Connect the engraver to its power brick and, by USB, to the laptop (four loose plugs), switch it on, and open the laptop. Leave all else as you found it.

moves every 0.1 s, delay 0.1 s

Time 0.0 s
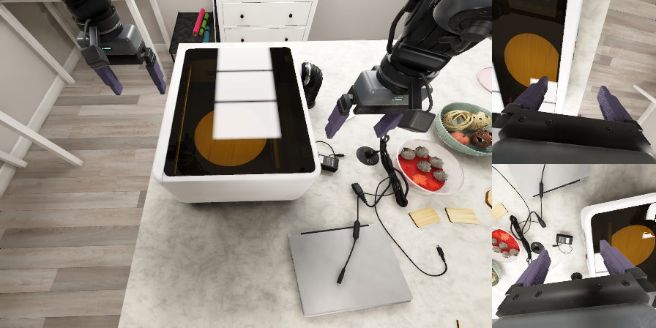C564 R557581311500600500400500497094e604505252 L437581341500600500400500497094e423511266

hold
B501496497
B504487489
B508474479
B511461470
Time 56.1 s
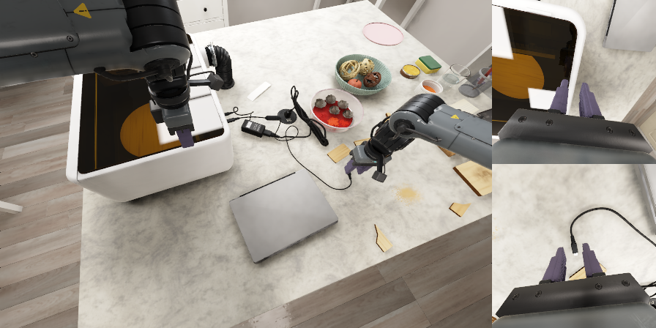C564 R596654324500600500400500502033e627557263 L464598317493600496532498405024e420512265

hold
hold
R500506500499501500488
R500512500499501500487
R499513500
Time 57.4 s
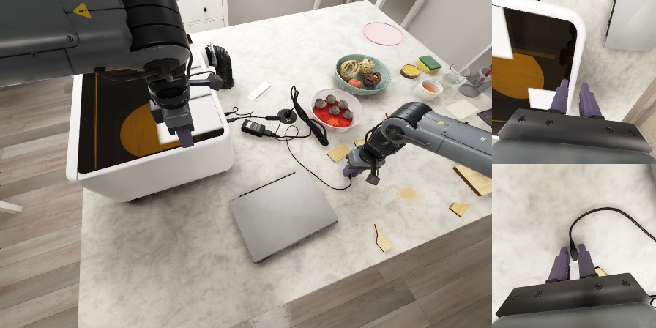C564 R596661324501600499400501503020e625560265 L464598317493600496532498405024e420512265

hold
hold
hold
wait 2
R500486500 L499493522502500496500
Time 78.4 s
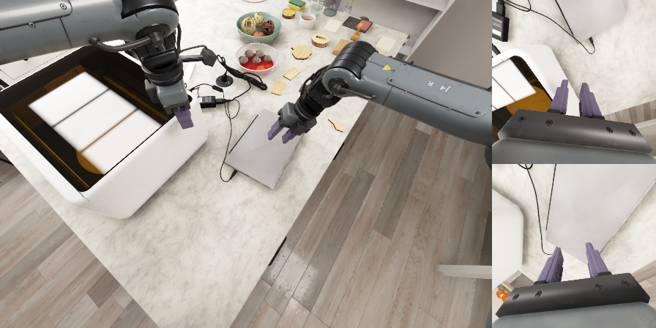C564 R527630339459591500591541499044e601551282 L463593328500600500532500405024e421512266

R526530498500528501500e531519483
R524528499500529501500e523517485
R519526500501526501503e519516487
R509525501501516500500
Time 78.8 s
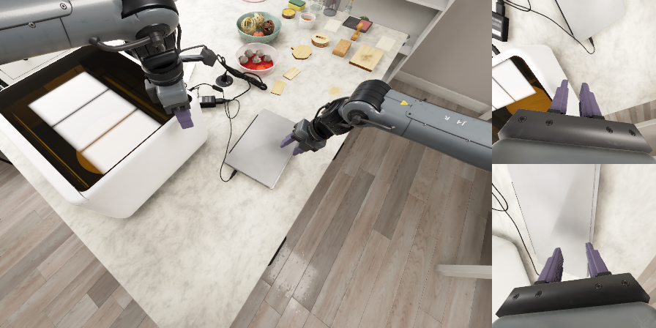C564 R539643339462591517583542463044e614559275 L463593328500600500532500405024e421512266

R501524502
R498515503
R499505501500500500503
hold
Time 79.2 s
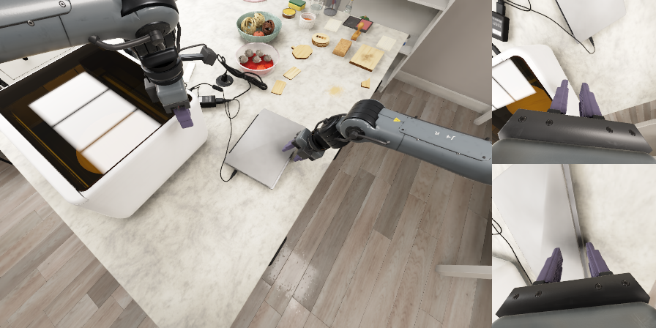C564 R541652339464591522577542452046e615564274 L463593328500600500532500405024e421512266

hold
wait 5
R500500501
hold
hold
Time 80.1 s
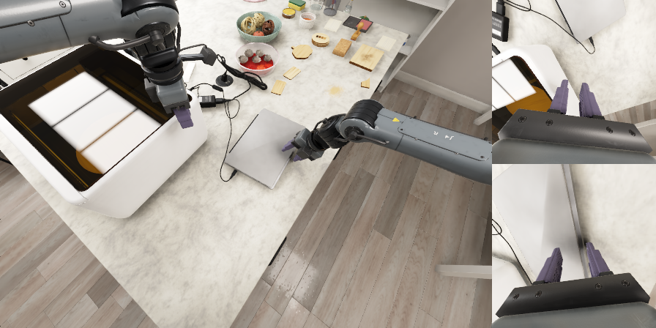C564 R541652340464591523577542452047e615564274 L463593328500600500532500405024e421512266

hold
R495504503
R491508505500499501500
R491506505
R493502503
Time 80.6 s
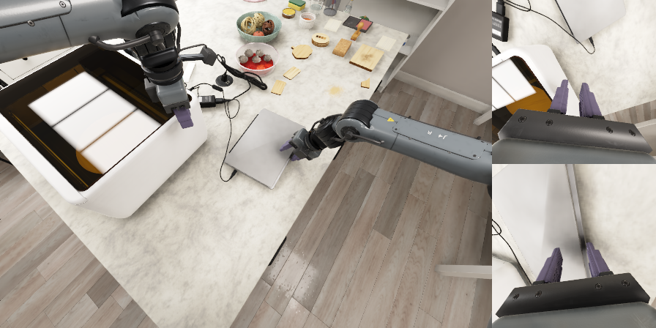C564 R539654341464590522577543452047e613565276 L463593328500600500532500405024e421512266

R494500504
R493500504500500500500
R494498504501500500497
R494495503501500501500
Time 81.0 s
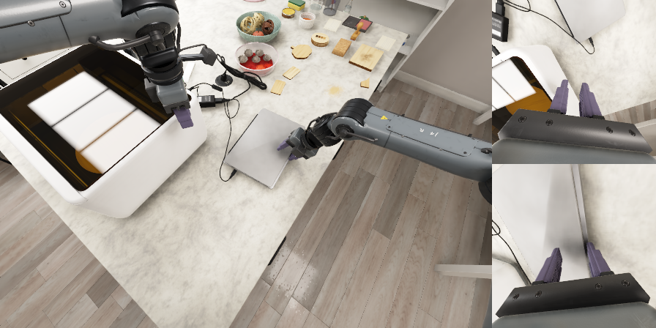C564 R537654342465591521577541452049e611565277 L463593328500600500532500405024e421512266

R496491502
R496487502
R497485503
R497485503
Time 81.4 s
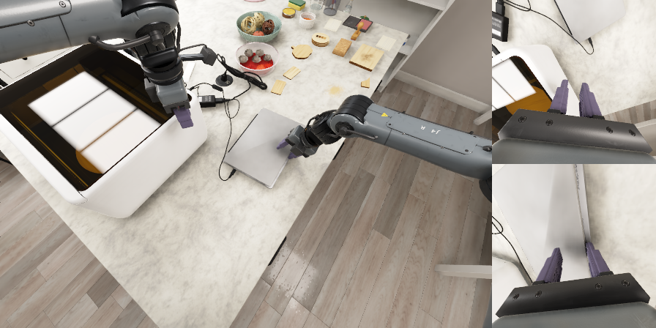C564 R536651342465591521578541452046e611564278 L463593328500600500532500405024e421512266

R497489503
hold
hold
R501497500502500504500
